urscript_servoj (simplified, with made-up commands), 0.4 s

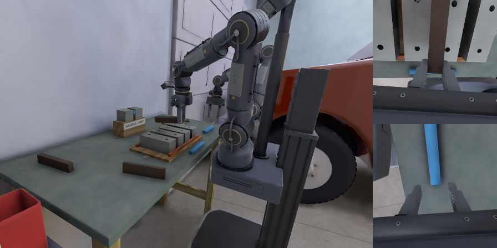R joints 0 -5 -4 128 -13 57 -86, 292 -238 905, 0 16 -99, 100 -1 0, 47. L joints -4 -1 14 120 -13 63 23, 321 157 957, 3 -14 -99, -1 -99 14, 23. Torso joints 424. Base. Camera -53 894 1167, 41 -87 -27, -89 -44 7
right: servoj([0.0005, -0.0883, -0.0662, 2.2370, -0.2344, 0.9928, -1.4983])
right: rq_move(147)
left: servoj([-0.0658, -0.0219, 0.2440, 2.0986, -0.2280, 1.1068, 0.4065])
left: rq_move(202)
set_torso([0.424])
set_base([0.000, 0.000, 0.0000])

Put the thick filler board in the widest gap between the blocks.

left: servoj([-0.2050, 0.0435, 0.3808, 2.1482, -0.2054, 1.0486, 0.7132])
left: rq_move(217)
set_base([0.000, 0.000, -0.0001])
